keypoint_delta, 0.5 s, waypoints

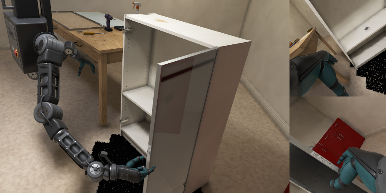R 71 732 737, 73 1 68, 68 1 -73, 37, tips 15 11 124, 15 82 125, 6 43 75, -10 40 66. L -368 677 1529, 0 100 0, -80 0 -60, 96, tips 15 12 123, 21 -106 124, 4 -106 125, -13 -107 122. Base. Camera 1321, 4 48 88, 100 -8 0

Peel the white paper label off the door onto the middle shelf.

R500488495506500493492499509t500507500i500491500m500500501r500500500 L501500499 B500500500
